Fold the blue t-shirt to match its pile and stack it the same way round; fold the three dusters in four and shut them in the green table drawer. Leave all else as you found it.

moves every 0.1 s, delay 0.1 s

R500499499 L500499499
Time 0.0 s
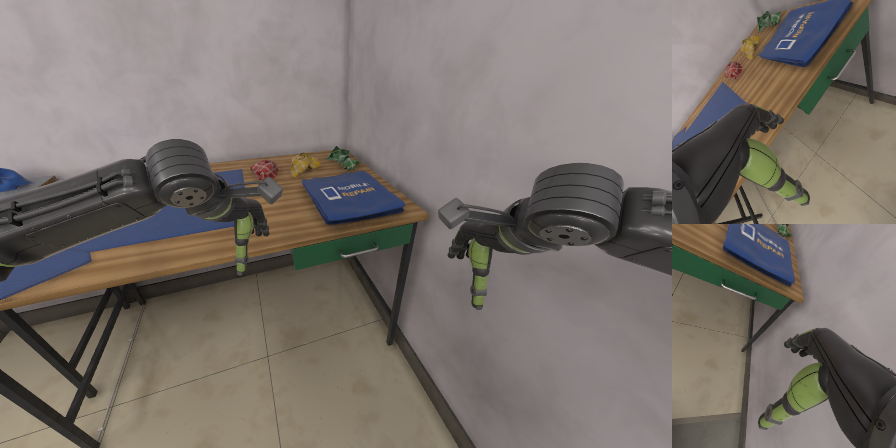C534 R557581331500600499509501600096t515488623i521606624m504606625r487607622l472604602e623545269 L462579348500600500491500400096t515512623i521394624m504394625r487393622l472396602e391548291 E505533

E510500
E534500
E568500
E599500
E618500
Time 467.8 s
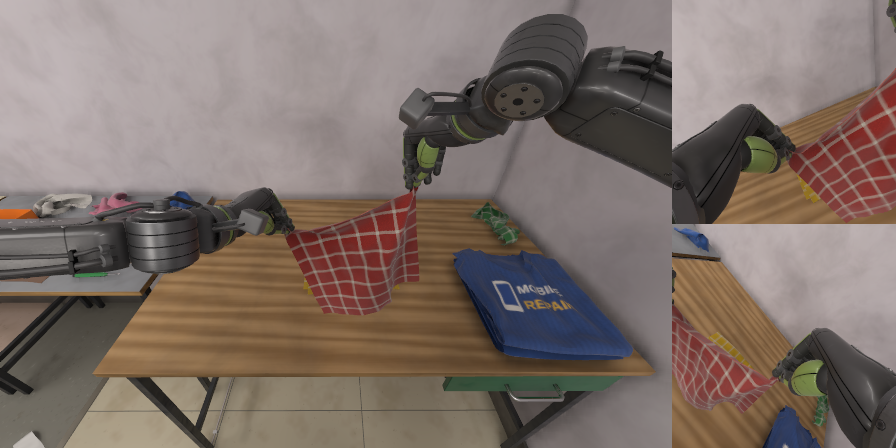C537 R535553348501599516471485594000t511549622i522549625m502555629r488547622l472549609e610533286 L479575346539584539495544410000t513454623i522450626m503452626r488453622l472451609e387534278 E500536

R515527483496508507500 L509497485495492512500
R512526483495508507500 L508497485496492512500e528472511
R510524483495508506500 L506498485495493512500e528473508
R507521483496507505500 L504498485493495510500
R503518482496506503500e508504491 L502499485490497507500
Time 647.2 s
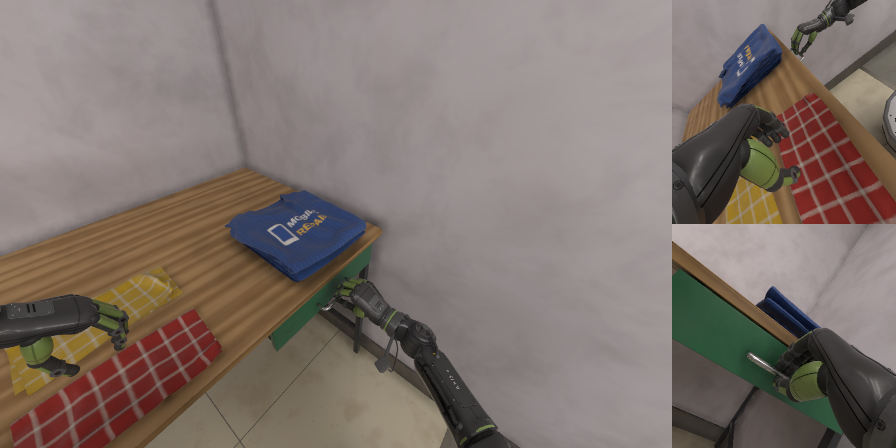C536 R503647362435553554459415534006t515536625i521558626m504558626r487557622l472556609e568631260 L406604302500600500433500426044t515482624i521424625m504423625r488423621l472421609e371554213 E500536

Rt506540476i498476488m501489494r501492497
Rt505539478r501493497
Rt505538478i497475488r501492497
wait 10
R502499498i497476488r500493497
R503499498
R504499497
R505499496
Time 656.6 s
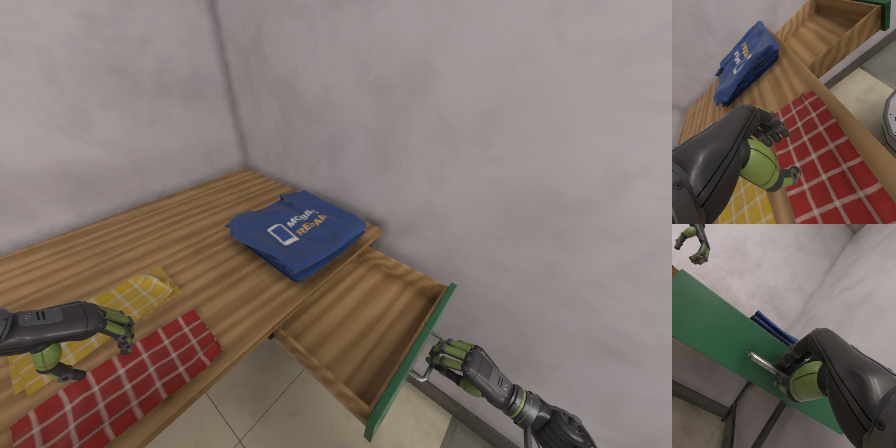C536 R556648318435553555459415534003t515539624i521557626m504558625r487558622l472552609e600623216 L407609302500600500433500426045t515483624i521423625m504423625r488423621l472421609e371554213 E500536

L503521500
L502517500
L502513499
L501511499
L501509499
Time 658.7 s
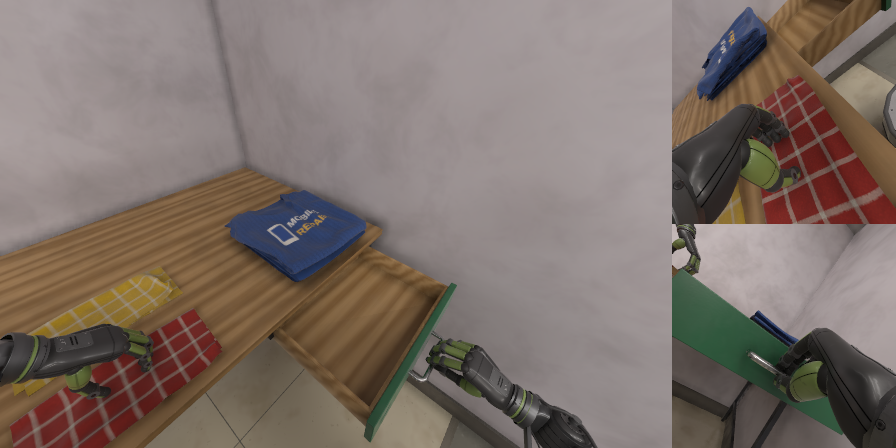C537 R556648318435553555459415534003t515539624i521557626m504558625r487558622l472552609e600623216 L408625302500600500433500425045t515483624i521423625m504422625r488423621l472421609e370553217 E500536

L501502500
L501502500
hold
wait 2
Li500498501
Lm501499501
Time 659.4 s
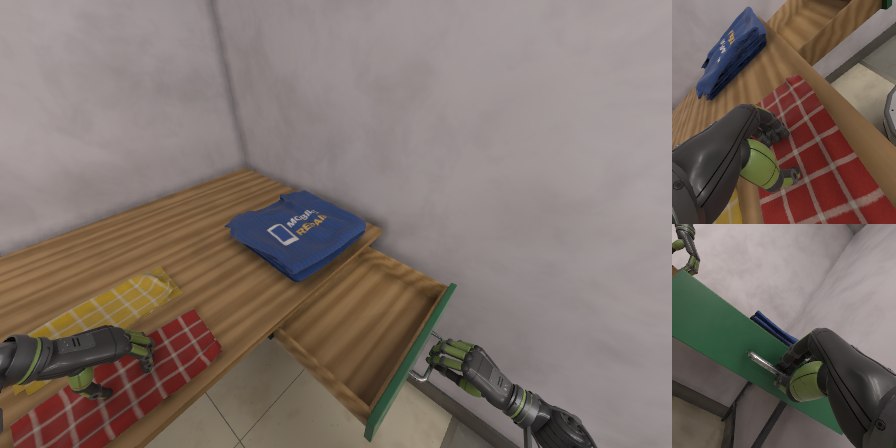C536 R556648318435553555459415534003t515539624i521557626m504558625r487558622l472552609e600623216 L408625303500600500433500425045t515483624i521424625m504423625r488423621l472421609e370554218 E500536

hold
L500502499
Li499497500
Lt500495500i500506500m500505500r500505500l500506500
Li500506500
Lm499505500l500506500
Lt500496500i500506500m499505500r500504500l500505500
L500502498i500506500m500505500r500504500l500506500
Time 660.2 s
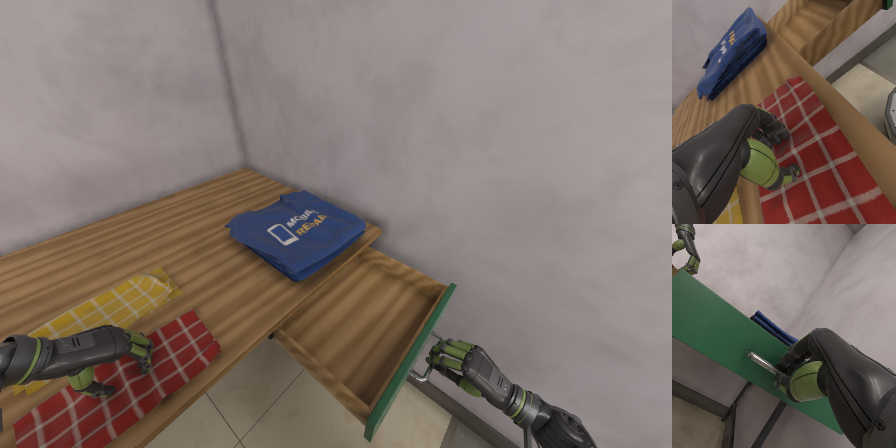C536 R556648318435553555459415534003t515539624i521557626m504558625r487558622l472552609e600623216 L408625303500600501433501425037t515480624i521427626m504427625r488427621l472427609e370554217 E500536

Lt500496500i500507500m500505500r500504500l501505500
Lt500496500i500507499m500505500r500504500l501505500
L500502498t500496500i500507499m500505500r500504500l500505500
Lt500496500i500506500m500505500r500504500l500505500
Lt500495500i500505500m500505500r500504500l500505500
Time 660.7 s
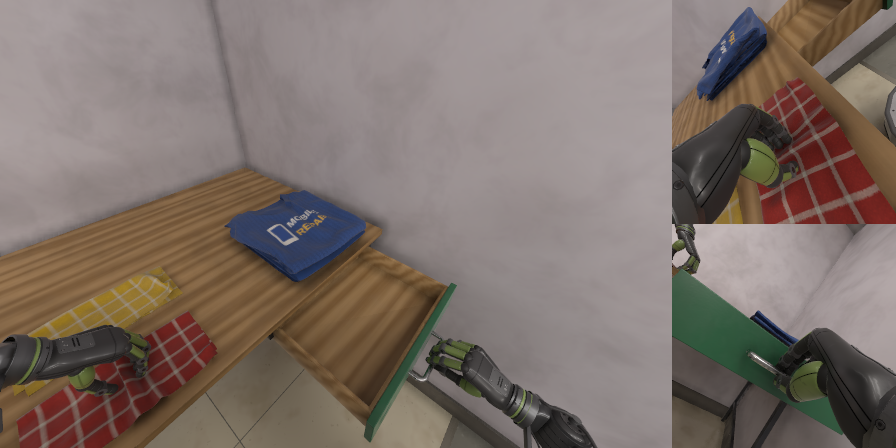C536 R556648318435553555459415534003t515539624i521557626m504558625r487558622l472552609e600623216 L408625303500600501433501425025t515475624i521435625m504435625r488434621l473435609e370554217 E500536

Lt500495500i500505500m500505500r500504500l500505500
Lt500495500i500506500m500505500r500504500l500505500
Lt500495500i500505500m500505500r500504500l500505500
Lt500494500i500506500m500505500r500504500l500505500
Lt500494500i500506500m500506500r500504500l500505500
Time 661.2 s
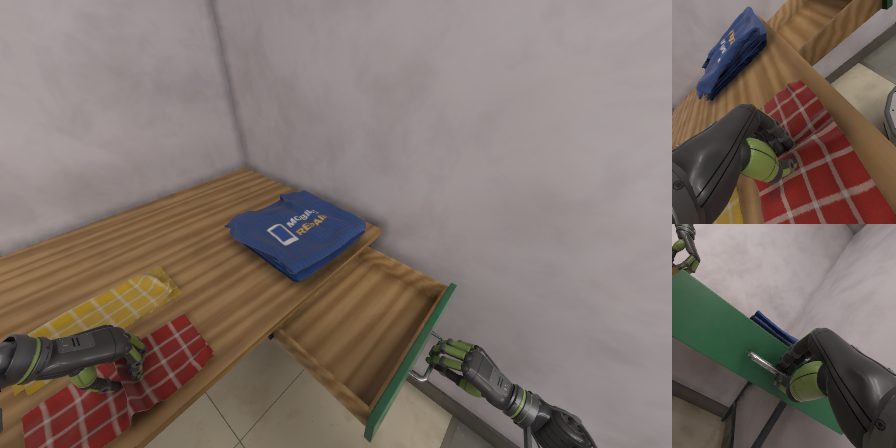C536 R556648318435553555459415534003t515539624i521557626m504558625r487558622l472552609e600623216 L408625303500600500433500425012t515469625i521443626m504443626r488440621l472443609e370554217 E500536

Lt500494500i500507500m500506500r500504500l500505500
Lt500493499i500508498m500506499r500504500l500505500
L500501498t500493500m500506500r500504500
Lt500496499i499504499m500501499r500508500
L501502499t502479492i498512495m501506497
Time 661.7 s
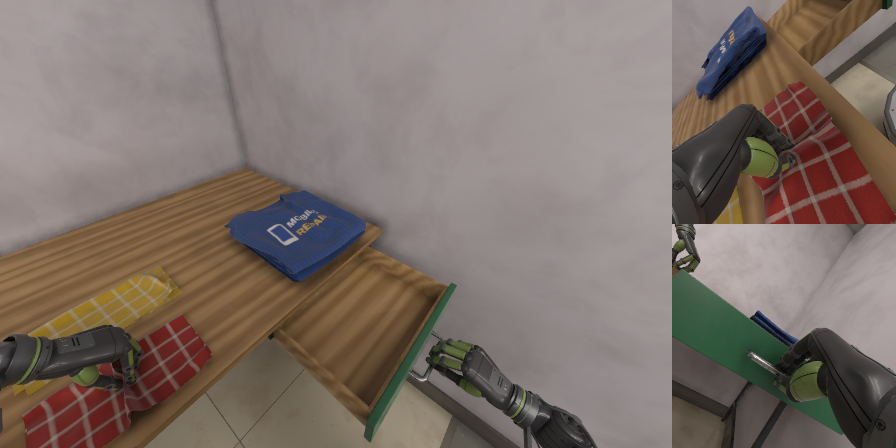C536 R556648318435553555459415534003t515539624i521557626m504558625r487558622l472552609e600623216 L408625303500600500433500425000t515465626i522450626m504450626r488446621l472451609e370554217 E500536

Lt504464483i497520491m501510494
Lt507455475i497526486m501514493
hold
L501501499t506456475m502511494
hold
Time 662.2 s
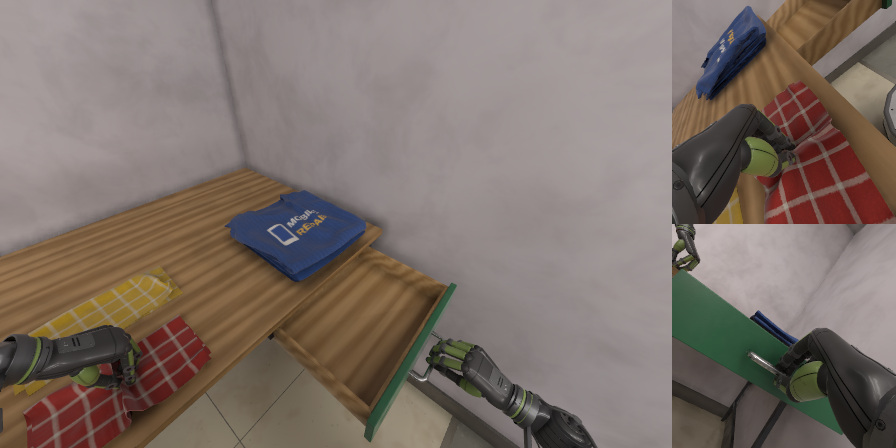C536 R556648318435553555459415534003t515539624i521557626m504558625r487558622l472552609e600623216 L408625303500600500433500425000t515462625i521450626m505452626r488453621l472451609e370553218 E500536

hold
hold
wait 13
L501499499
L501496499
L501491500
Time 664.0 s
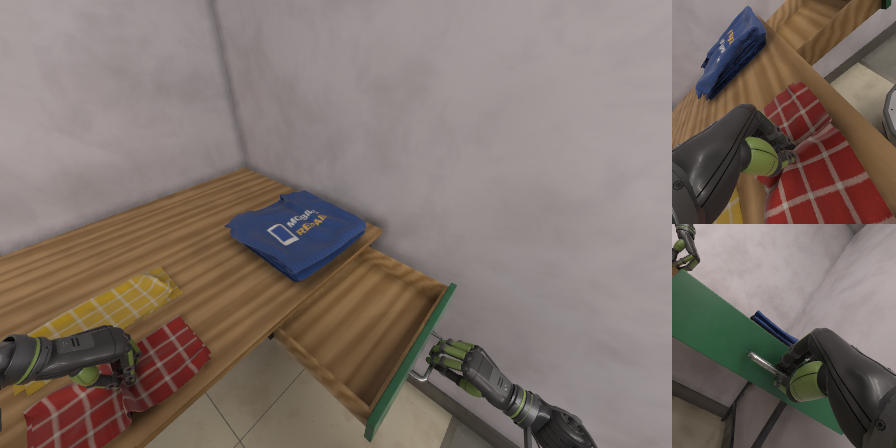C536 R556648318435553555459415534003t515539624i521557626m504558625r487558622l472552609e600623216 L408625302500600500433500425000t515462625i521449626m503452625r488453621l472451609e370553217 E500536

L501487500
L501486499
L501485499
L501485499
L501486500
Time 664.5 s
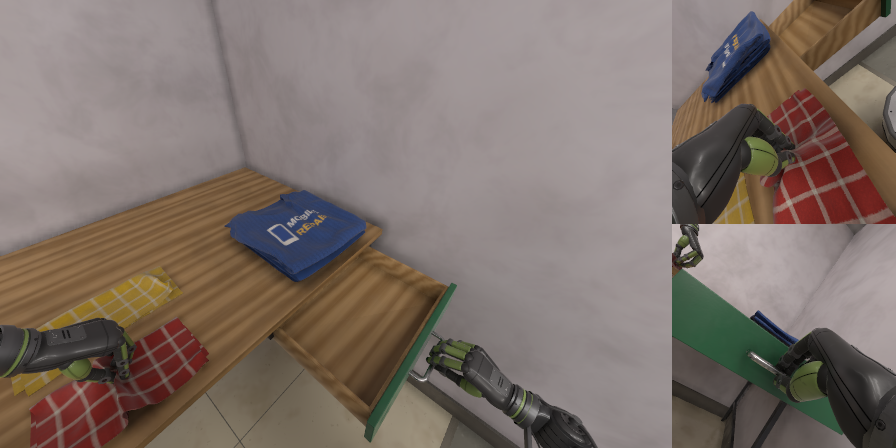C536 R556648318435553555459415534003t515539624i521557626m504558625r487558622l472552609e600622216 L408619302500600500433500425000t515462625i521449626m503452625r488453621l472451609e370553216 E500536

L501486499
L501486499
L501489499
L501492500
L501495500
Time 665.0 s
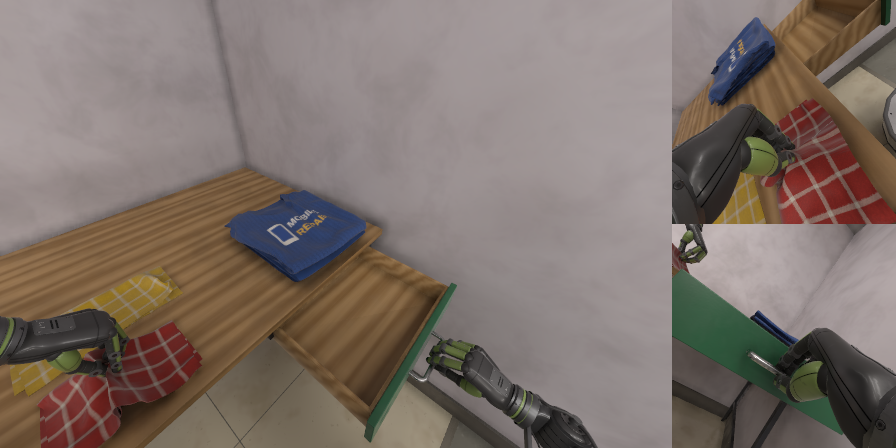C536 R556648318435553555459415534003t515539624i521557626m504558625r487558622l472552609e600622216 L408613302500600500433500426000t515462625i521449626m503452625r488453621l472451609e370553214 E500536

hold
hold
hold
L501493499
L501486499
L501478499
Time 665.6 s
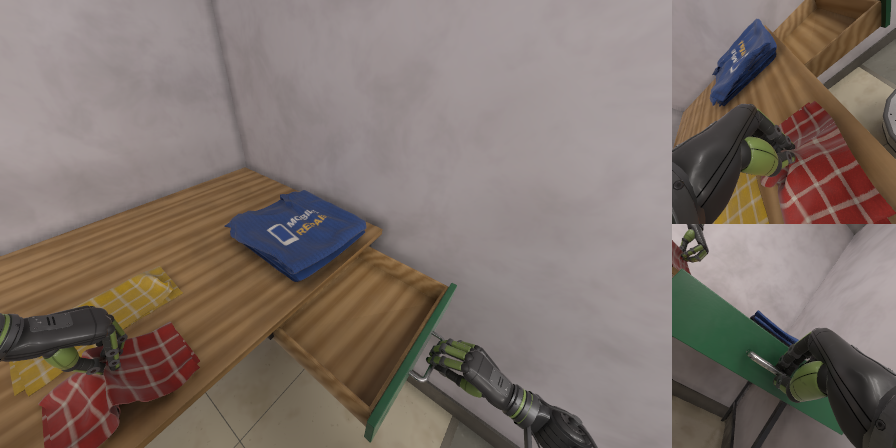C537 R557648318435553555459415534003t515539624i521557626m504558625r487558622l472552609e600622216 L408611302500600500433500426000t515462625i521449626m503452625r488453621l472451609e371553214 E500536

L501474500
L501473500
L501475500
L501476500
L501478499e499505502
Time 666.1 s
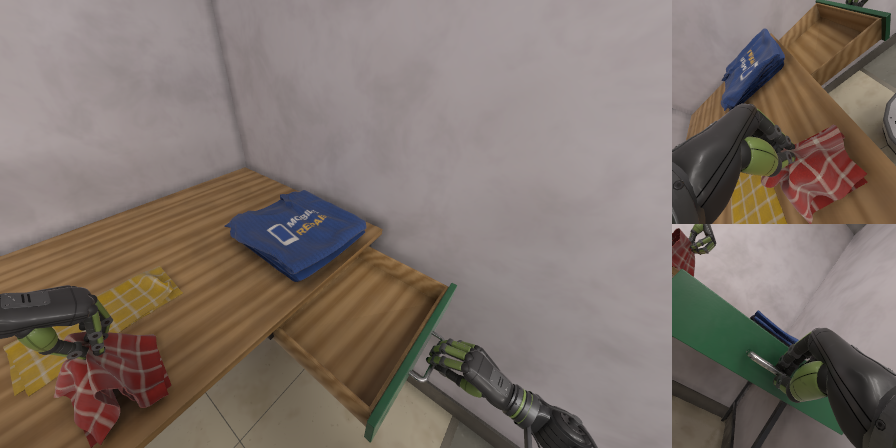C536 R557648318435553555459415534003t515539624i521557626m504558625r487558622l472552609e600622216 L408598302500600500433500426000t515462625i521449626m503452625r488453621l472451609e371553213 E500536

L501480499
L502482500
L503484500
L504485501500499500500
L509486504
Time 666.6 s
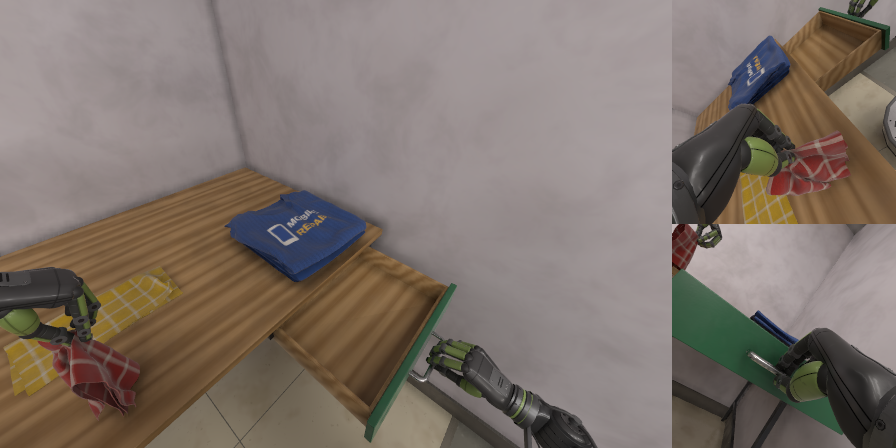C536 R557648318435553555459415534003t515539624i521557626m504558625r487558622l472552609e600623216 L408589302500600500433500425000t515462625i521449626m503452625r488453621l472451609e370554215 E500536

L516487506
L523488509
L526489510500499500500
L527492510
L527494509
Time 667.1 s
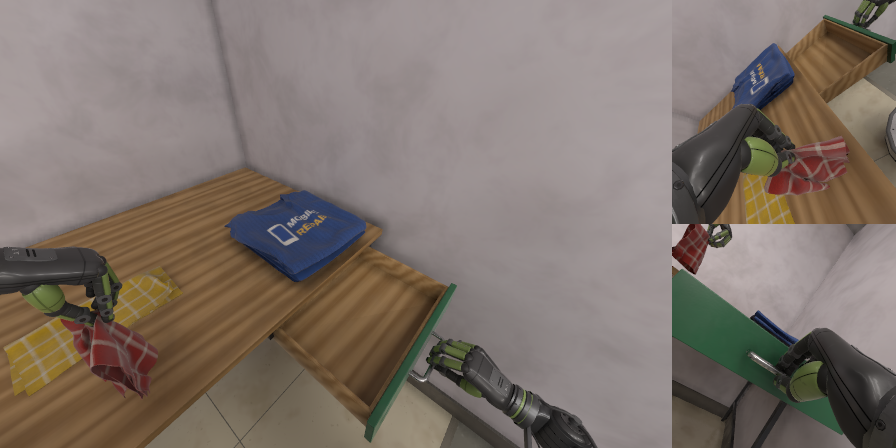C537 R556648318435553555459415534003t515539624i521557626m504558625r487558622l472552609e600623216 L418583307500600500435500424000t515462625i521449626m503452625r488453621l472451609e369555224 E500536

L526496508
L526498507
L527499506501499500500
L527499505
L528499504
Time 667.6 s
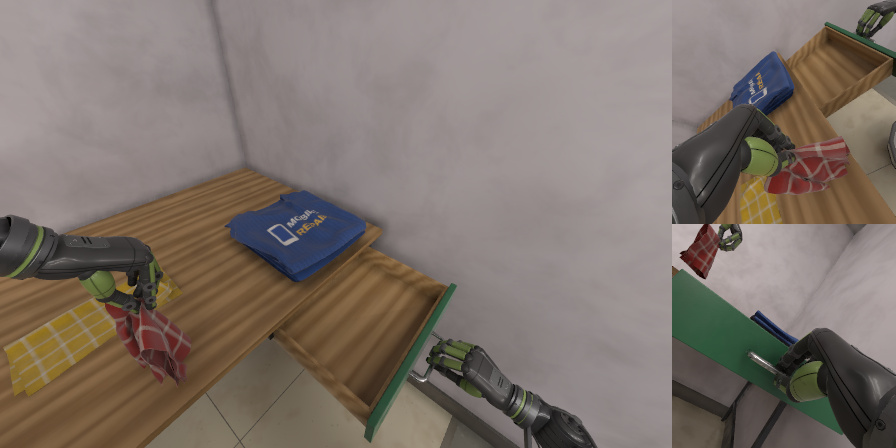C537 R556648318435553555459415534003t515539624i521557626m504558625r487558622l472552609e600623216 L432582311500600500435500424000t515462625i521449626m503452625r488453621l472451609e368556237 E500536

L529499503
L530499503
L530499503500499500500
L531499502
L531499501
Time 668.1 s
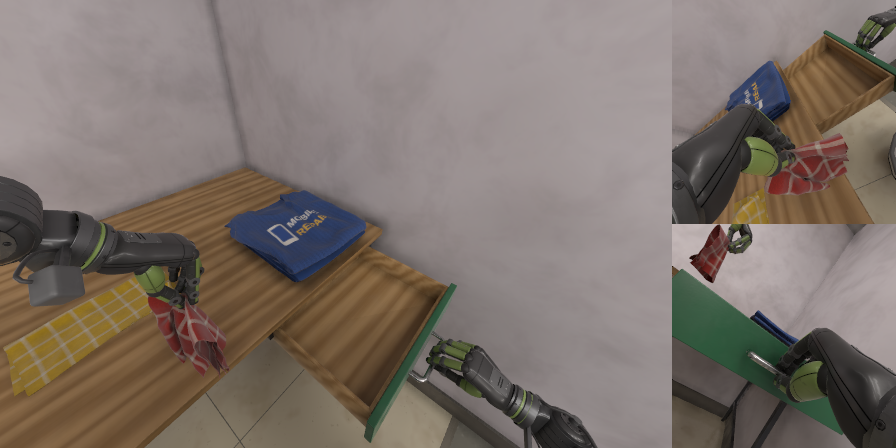C537 R556648318435553555459415534003t515539624i521557626m504558625r487558622l472552609e600622216 L447582313500600500436500423000t515462625i521449626m503452625r488453621l472451609e371557252 E500536

Re502499498 L526500501e509498525
L519499500
L510499499
L504499499
hold
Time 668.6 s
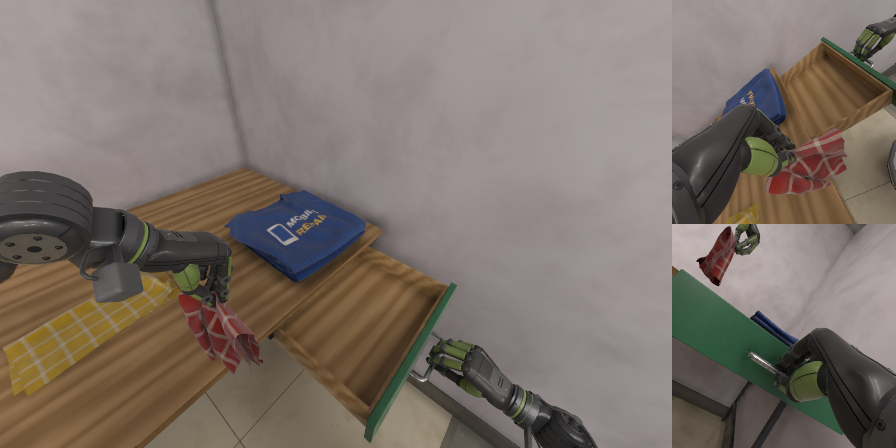C537 R556648318435553555459415534003t515539624i521557626m504558625r487558622l472552609e600622216 L457582313500600500436500423000t515462625i521449626m503452625r488453621l472451609e375556264 E500536

hold
hold
hold
hold
hold
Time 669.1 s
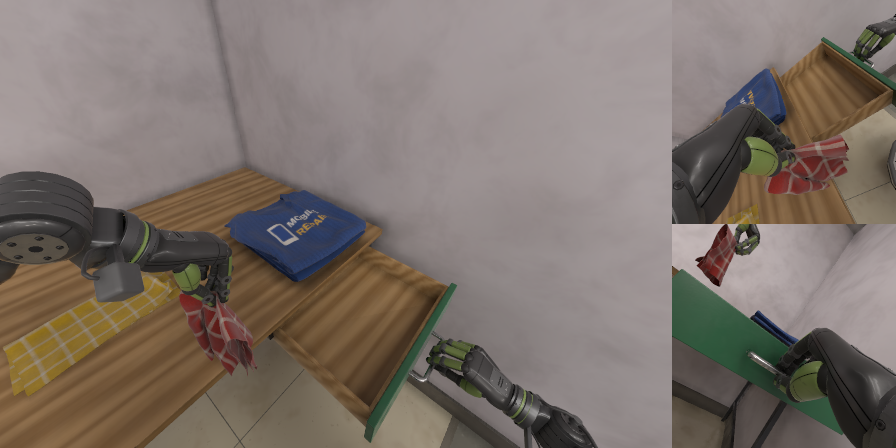C537 R556648318435553555459415534003t515539624i521557626m504558625r487558622l472552609e600622216 L457582314500600500436500423000t515462625i521449626m503452625r488453621l472451609e375556264 E500536

hold
hold
hold
hold
hold
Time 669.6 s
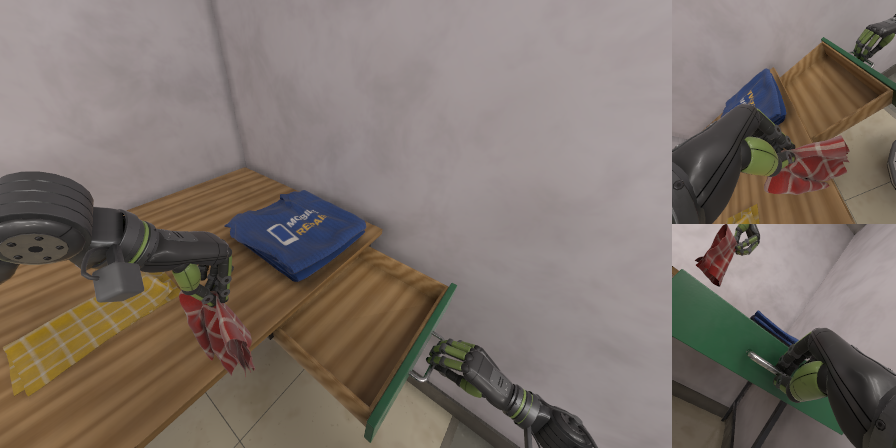C537 R556648318435553555459415534003t515539624i521557626m504558625r487558622l472552609e600622216 L457582314500600500436500423000t515462625i521449626m503452625r488453621l472451609e375556264 E500536

hold
hold
hold
hold
hold
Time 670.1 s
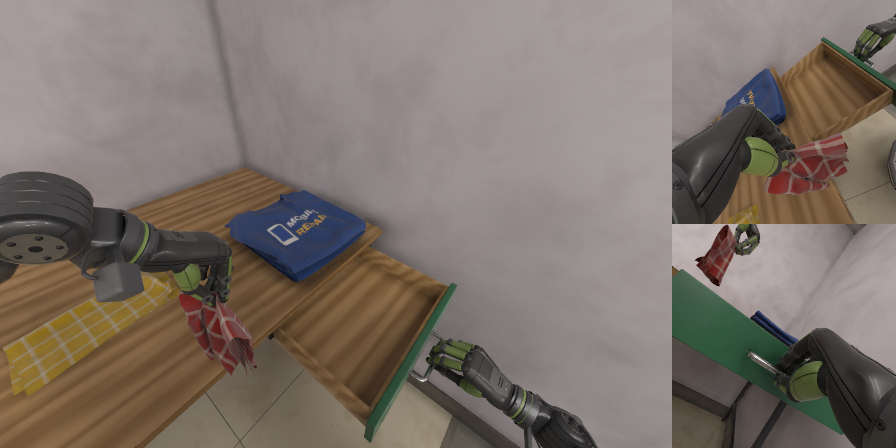C537 R556648318435553555459415534003t515539624i521557626m504558625r487558622l472552609e600622216 L457582314500600500436500423000t515462625i521449626m503452625r488453621l472451609e375556264 E500536

hold
hold
hold
hold
hold
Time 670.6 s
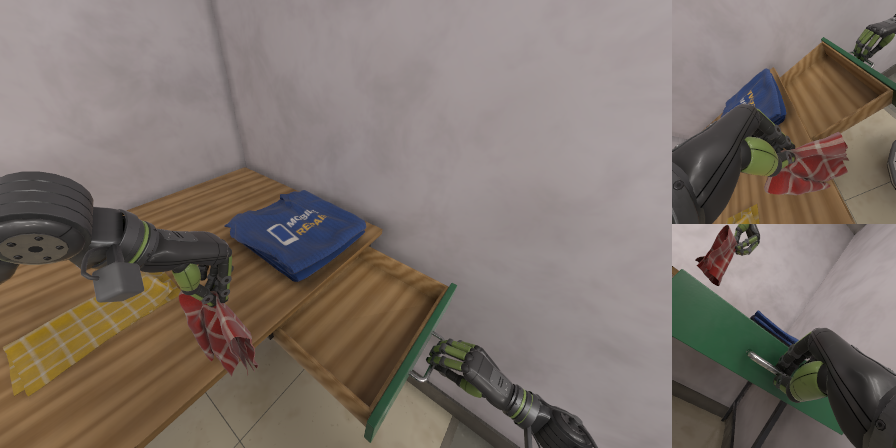C537 R556648318435553555459415534003t515539624i521557626m504558625r487558622l472552609e600622216 L457582314500600500436500423000t515462625i521449626m503452625r488453621l472451609e375556264 E500536

hold
hold
hold
hold
L496499506
L490499514
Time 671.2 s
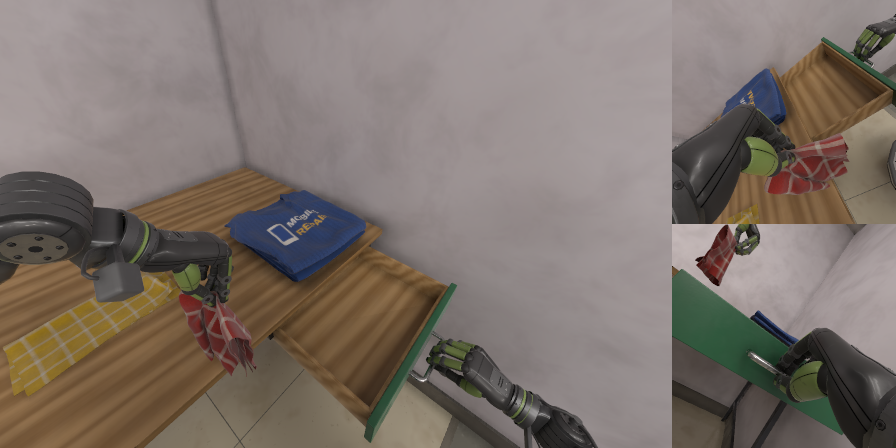C537 R556648318435553555459415534003t515539624i521557626m504558625r487558622l472552609e600622216 L457582314500600500436500423000t515462625i521449626m503452625r488453621l472451609e375556264 E500536

L483500521
L479500525
L478501524
L479501521
L481501518
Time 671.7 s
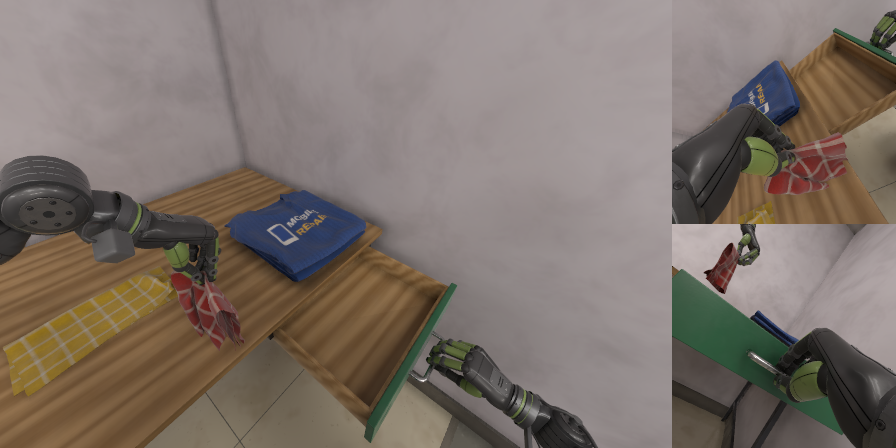C537 R556648318435553555459415534003t515539624i521557626m504558625r487558622l472552609e600622216 L446583326500600500436500423000t515462625i521449626m503452625r488453621l472451609e374558262 E500536

L484502515
L487503511
L489504507
L489506503
L489510498
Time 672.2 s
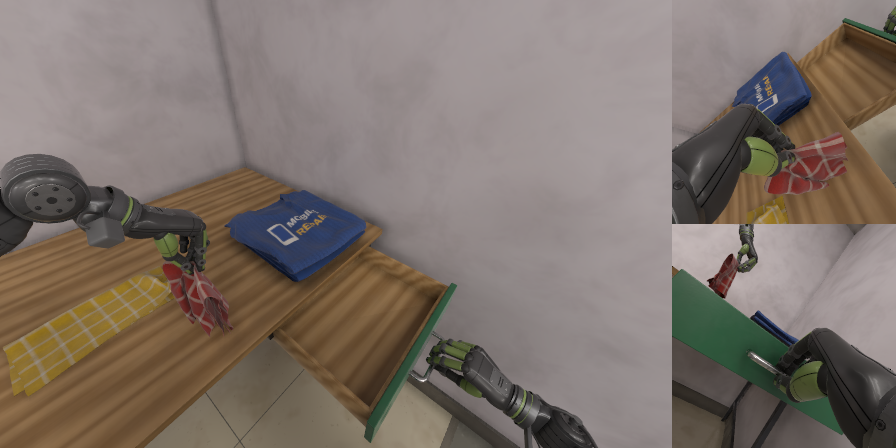C537 R556648318435553555459415534003t515539624i521557626m504558625r487558622l472552609e600622216 L438585333500600500436500423000t515462625i521449626m503452625r488453621l472451609e374559261 E500536

L488513494
L488514491
L489514489
L490513488
L490511487
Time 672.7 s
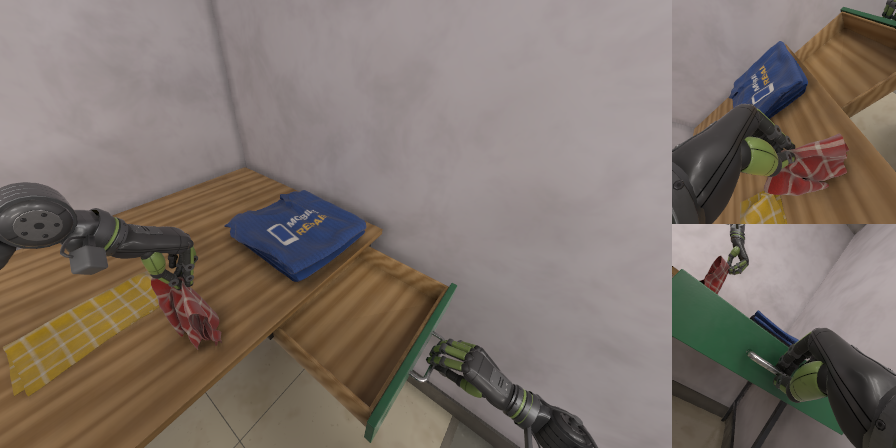C537 R556648318435553555459415534003t515539624i521557626m504558625r487558622l472552609e600622216 L432593330500600500436500423000t515462625i521449626m503452625r488453621l472451609e371560253 E500536

L491509486
L491509485
L490509485
L490508486
L490509486
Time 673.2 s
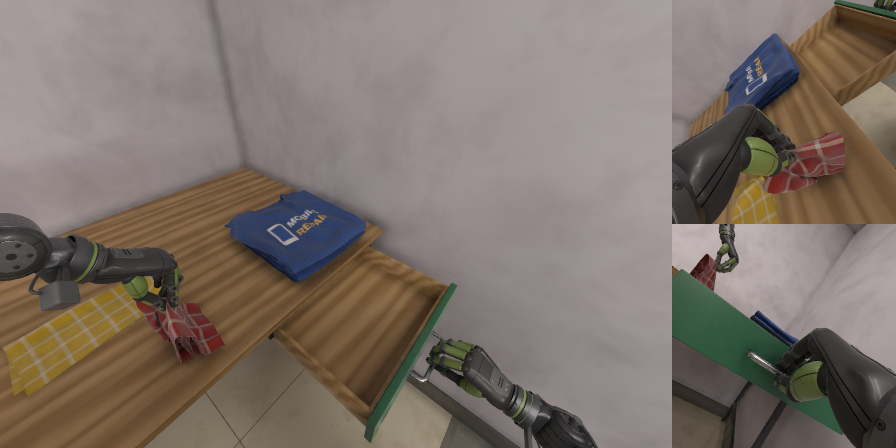C537 R556648318435553555459415534003t515539624i521557626m504558625r487558622l472552609e600622216 L426599323500600500436500423000t515462625i521449626m503452625r488453621l472451609e369558243 E500536

L490509486
L490509486
L491510486501500499500
L491511486
L490511486501500499500
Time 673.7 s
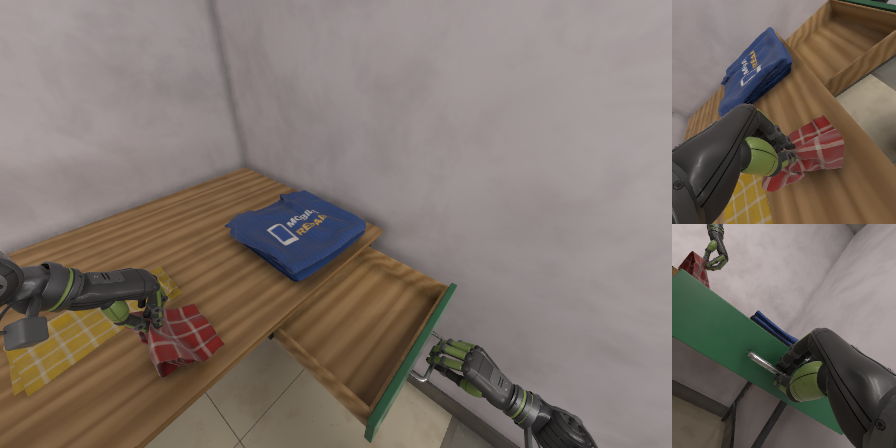C537 R557648318435553555459415534003t515539624i521557626m504558625r487558622l472552609e600622216 L420605316501600501436502423000t515462625i521449626m503452625r488453621l472451609e368556232 E500536

L490510486501500499500
L491510487
L491511487501500499500
L491511487502500499500
L492510487502500499500e503496484
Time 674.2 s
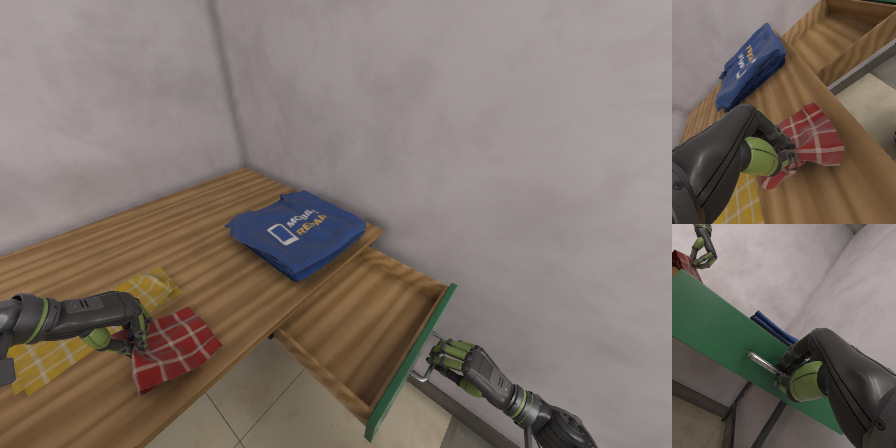C537 R557648318435553555459415534003t515539624i521557626m504558625r487558622l472552609e600622216 L414612309503600503436504423000t515462625i521449626m503452625r488453621l472451609e369552222 E500536

L492510487502500499500e503498485
L491511488503500498500
L491511488503500497500
L491511488503500498500
L493509490503500498500
